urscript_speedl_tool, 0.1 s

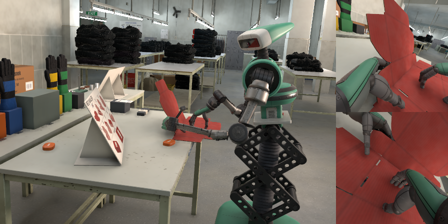R 209 508 1933, 0 100 0, -97 1 23, 60, tips 15 9 124, 21 83 125, 4 85 125, -12 85 122, -28 87 109. L 71 488 1860, 48 53 70, 71 24 -67, 96, tips 15 12 123, 21 -106 124, 4 -106 125, -13 -107 122, -29 -104 102. Base. Camera 1305, 1 21 98, 100 -5 0

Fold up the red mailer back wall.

speedl(in_tool([0.000, 0.000, 0.000, 0.00, 0.00, 0.00]), a=5) # right
rq_move(83) # right
set_thumb([0.000, 0.000, 0.000]) # right
set_index([0.000, 0.000, 0.000]) # right
set_middle([0.000, 0.000, 0.000]) # right
set_ring([0.000, 0.000, 0.000]) # right
set_little([0.000, 0.000, 0.000]) # right
speedl(in_tool([-0.046, 0.040, 0.064, 0.04, -0.02, 0.18]), a=5) # left
rq_move(0) # left
set_thumb([0.000, 0.000, 0.000]) # left
set_index([0.000, 0.000, 0.000]) # left
set_middle([0.000, 0.000, 0.000]) # left
set_ring([0.000, 0.000, 0.000]) # left
set_little([0.000, 0.000, 0.000]) # left
set_base([0.000, 0.000, 0.00])
